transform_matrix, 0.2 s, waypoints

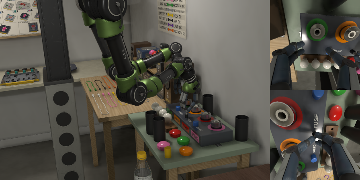R 494 -2 99, -19 -3 -98, -97 -14 19, 0, tips 0 -8 145, 12 8 147, -12 7 147. L 527 167 128, 0 0 -100, -3 -100 0, 57, tips 0 37 146, 12 -36 146, -12 -36 147. Base. Camera -149 -1471 713, 24 92 -30, 96 -27 -6
right matrix: 0.148 -0.970 -0.192 0.494 -0.989 -0.145 -0.031 -0.002 0.003 0.195 -0.981 0.099; gripper: 0.000; thumb: 0.000 -0.008 0.145; index: 0.012 0.008 0.147; middle: -0.012 0.007 0.147
left matrix: 0.999 -0.032 -0.004 0.527 -0.032 -0.999 -0.001 0.167 -0.004 0.001 -1.000 0.128; gripper: 0.057; thumb: 0.000 0.037 0.146; index: 0.012 -0.036 0.146; middle: -0.012 -0.036 0.147
base: 0.000 0.000 0.000

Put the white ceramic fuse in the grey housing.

right matrix: 0.148 -0.970 -0.192 0.494 -0.989 -0.144 -0.031 -0.002 0.003 0.195 -0.981 0.094; gripper: 0.001; thumb: 0.000 -0.007 0.145; index: 0.012 0.007 0.146; middle: -0.012 0.006 0.146
left thumb: 0.000 0.038 0.146
